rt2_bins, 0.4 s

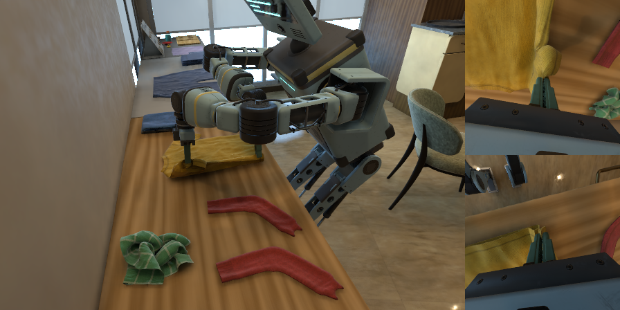R 307 95 839, -1 29 -96, -1 96 29, 4. L 578 129 885, 9 15 -99, -1 99 15, 2. Base. Camera 582 987 1445, -16 -82 -55, -98 21 -4

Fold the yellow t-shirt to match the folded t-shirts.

0 129 118 130 155 128 128 246 128 98 135 149 120 128 248 128 128 128
